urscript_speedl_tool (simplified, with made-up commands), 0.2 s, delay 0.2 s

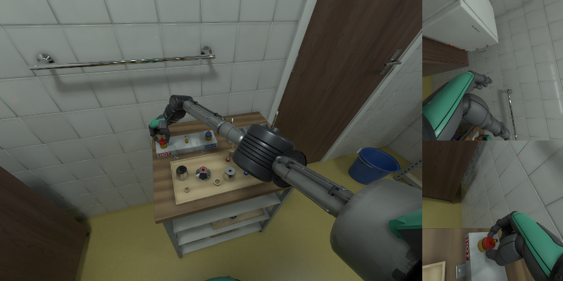R -194 482 503, 0 100 1, -95 0 32, 10, tips 10 29 124, 21 63 125, 6 45 70, -9 41 62, -21 40 56. L -508 109 -19, 25 -17 95, 86 -41 -30, 96, tips 15 12 123, 21 -106 124, 4 -106 125, -13 -107 122, -28 -104 102. Base. Head -16 38. Camera 549, 2 69 72, 100 -3 0

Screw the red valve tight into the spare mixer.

right: speedl(in_tool([0.000, 0.000, 0.000, 0.00, 0.00, 0.00]), a=5)
right: rq_move(240)
right: set_thumb([-0.016, -0.084, 0.021])
right: set_index([-0.012, 0.080, 0.021])
right: set_middle([0.000, 0.000, 0.000])
right: set_ring([0.000, 0.000, 0.000])
right: set_little([0.000, 0.000, 0.000])
left: speedl(in_tool([0.000, 0.000, 0.000, 0.00, 0.00, 0.00]), a=5)
left: rq_move(0)
left: set_thumb([0.000, 0.000, 0.000])
left: set_index([0.000, 0.000, 0.000])
left: set_middle([0.000, 0.000, 0.000])
left: set_ring([0.000, 0.000, 0.000])
left: set_little([0.000, 0.000, 0.000])
set_base([0.000, 0.000, 0.00])
set_head([0.00, 0.00])
